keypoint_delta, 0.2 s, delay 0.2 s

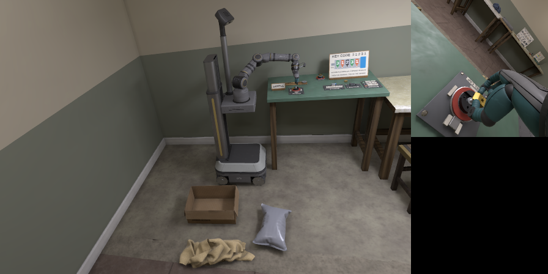R 640 884 2110, 1 100 4, -24 4 -97, 6, tips 15 26 90, 15 51 91, 6 38 53. Base. Camera 948, -8 52 85, 99 16 0

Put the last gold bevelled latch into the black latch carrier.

R513526475505496522508500534t501504498i501495498m500500500 B500500500
